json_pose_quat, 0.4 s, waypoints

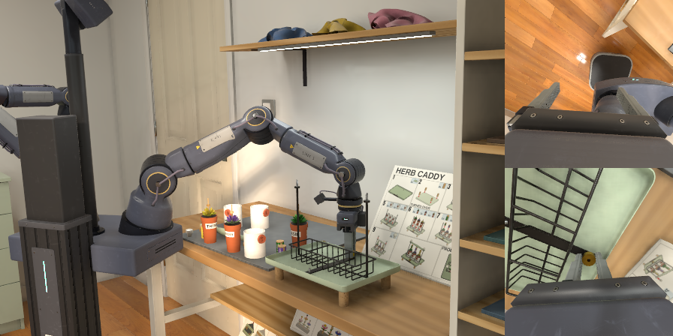R 134 -762 71, 0 0 -100, 100 2 0, 25. L 221 268 289, 0 0 -100, 0 -100 0, 110. Base. Camera -1307 -1115 564, 90 40 -17, 40 -92 -4
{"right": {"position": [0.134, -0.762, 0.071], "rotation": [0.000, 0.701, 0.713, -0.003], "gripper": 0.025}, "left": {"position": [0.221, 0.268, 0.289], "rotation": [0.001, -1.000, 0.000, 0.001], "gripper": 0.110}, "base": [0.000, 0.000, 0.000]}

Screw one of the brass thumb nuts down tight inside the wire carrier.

{"right": {"rotation": [0.000, 0.695, 0.719, -0.002], "gripper": 0.040}}
